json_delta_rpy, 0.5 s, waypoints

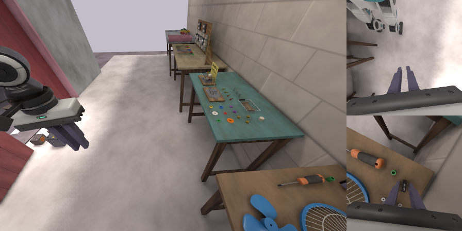R 282 -754 23, 0 0 -100, 34 -94 0, 32. L 381 299 228, 0 0 -100, -25 97 0, 17. Base. Camera 153 -3 565, 73 -3 -68, -4 -100 0

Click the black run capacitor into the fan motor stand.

{"right": {"position": {"x": -0.9, "y": 0.1, "z": 0.3}, "rotation": {"roll": 0.0, "pitch": 0.0, "yaw": 0.1}, "grip": 0.01}, "left": {"position": {"x": -0.1, "y": 0.1, "z": -0.2}}, "base": {"forward": -0.1, "left": 0.1, "turn_left": 0.0}}
